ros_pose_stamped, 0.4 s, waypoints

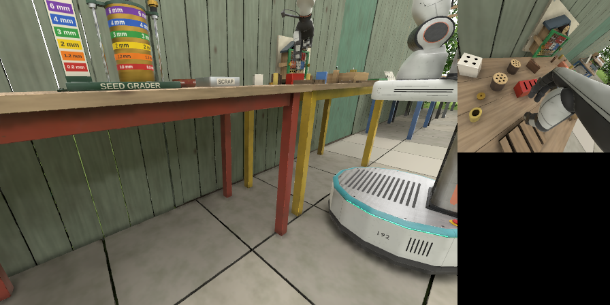R 624 67 957, 1 -1 -100, 48 -88 2, 40, tips 21 35 176, 34 97 178, 9 97 178, -14 58 93, -30 56 84. Base. Camera -35 1263 807, 69 -64 -33, -68 -73 -2
pose: {position: {x: 0.6245, y: 0.0672, z: 0.9567}, orientation: {x: 0.969, y: 0.245, z: 0.005, w: 0.007}}
gripper: {position: 0.0405}
thumb: {thumb_x: 0.0209, thumb_y: 0.0355, thumb_z: 0.1763}
index: {index_x: 0.0336, index_y: 0.0972, index_z: 0.1779}
middle: {middle_x: 0.0085, middle_y: 0.0973, middle_z: 0.1781}
ring: {ring_x: -0.0143, ring_y: 0.0575, ring_z: 0.0934}
little: {little_x: -0.0301, little_y: 0.0555, little_z: 0.0842}
base: {forward: 0.0000, left: 0.0000, turn_left: 0.000}

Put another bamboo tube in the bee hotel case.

pose: {position: {x: 0.6909, y: 0.1664, z: 0.9258}, orientation: {x: 0.995, y: 0.102, z: 0.003, w: 0.000}}
gripper: {position: 0.0406}
index: {index_x: 0.0335, index_y: 0.0976, index_z: 0.1780}
middle: {middle_x: 0.0086, middle_y: 0.0977, middle_z: 0.1782}
ring: {ring_x: -0.0143, ring_y: 0.0576, ring_z: 0.0937}
little: {little_x: -0.0302, little_y: 0.0557, little_z: 0.0834}
